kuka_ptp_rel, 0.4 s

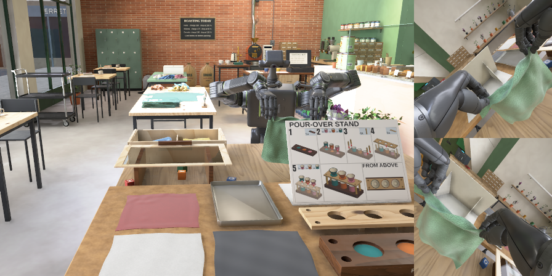R joints 116 15 -84 63 -111 54 -145, 725 -3 1071, 34 13 -93, 87 33 36, 0, tips 13 51 123, 20 62 125, 2 57 125, -13 53 122, -27 55 110. L joints 134 35 -113 81 77 -46 49, 703 175 1072, 37 -5 -93, -92 13 -37, 0, tips 15 -36 124, 21 -49 125, 5 -50 126, -13 -47 121, -28 -49 110. Torso joints 175. Base. Camera 2303 -33 1391, -95 -16 -26, -16 99 0

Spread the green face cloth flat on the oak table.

R: PTP_REL {A1 -0.74, A2 -1.49, A3 -1.54, A4 -1.84, A5 -3.57, A6 -2.00, A7 1.65}
L: PTP_REL {A1 -1.07, A2 -1.58, A3 -1.27, A4 -1.37, A5 -4.58, A6 0.39, A7 2.52}
